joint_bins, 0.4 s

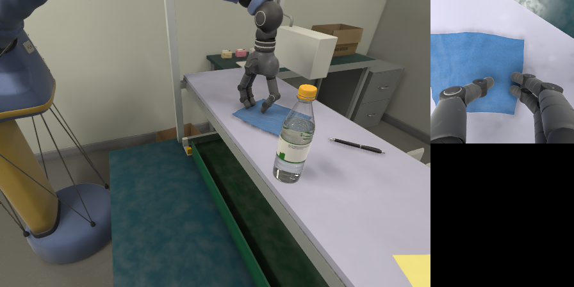R joints -50 142 13 60 -60 50 -4, 865 -733 374, -1 0 -100, -33 94 0, 33, tips 0 -28 176, 15 27 178, -15 27 178. Torso joints 699. Camera 422 -1328 728, 35 73 -58, 90 -43 1

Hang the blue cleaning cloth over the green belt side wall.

127 128 129 128 129 127 129 57 128 128 128 128 128 128 128 128 128 128
